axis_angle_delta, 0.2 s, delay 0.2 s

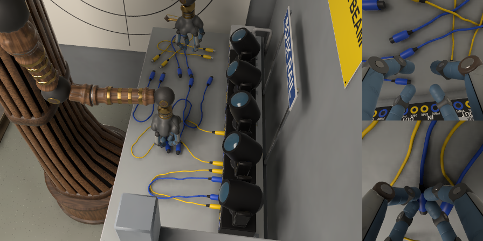R 495 -143 31, 4 -12 -99, 85 -51 9, 14, tips 0 -18 177, 16 0 176, 4 16 174, -18 -4 177. L 544 353 158, 9 -2 -100, -58 82 -7, 43, tips 0 32 179, 31 0 178, 0 -31 178, -31 0 179. Base. Camera 632 -955 1391, -5 57 -82, 99 12 2

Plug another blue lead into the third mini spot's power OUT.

right position: -0.2 0.3 -1.3; rotation: 0.93 0.37 -0.05 5.0; gripper: 3.8; thumb: 0.0 -0.9 0.1; index: 1.1 0.0 0.2; middle: -0.6 1.5 0.5; ring: -1.2 0.5 0.2
left position: 0.1 0.0 0.0; rotation: 0.98 0.17 -0.12 0.1; gripper: 4.3; thumb: 0.0 0.0 0.0; index: 0.0 0.0 0.0; middle: 0.0 0.0 0.0; ring: -0.1 0.0 0.0
base: 0.0 0.0 0.0
